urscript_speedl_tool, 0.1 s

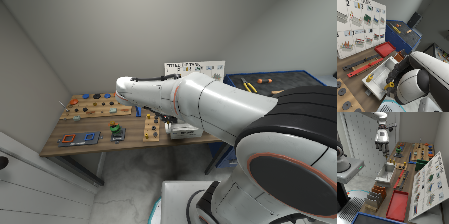R -1 529 420, 3 100 5, 93 -5 35, 5, tips 21 52 176, 34 79 178, 8 77 177, -15 61 79, -31 60 72. Base. Camera 710, 0 75 66, 100 0 0

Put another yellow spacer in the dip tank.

speedl(in_tool([0.000, -0.003, 0.068, 0.00, 0.00, 0.00]), a=5)
rq_move(255)
set_thumb([0.000, 0.000, 0.000])
set_index([0.000, 0.000, 0.000])
set_middle([0.000, 0.000, 0.000])
set_ring([0.000, 0.000, 0.000])
set_little([0.000, 0.000, 0.000])
set_base([0.000, 0.000, 0.00])
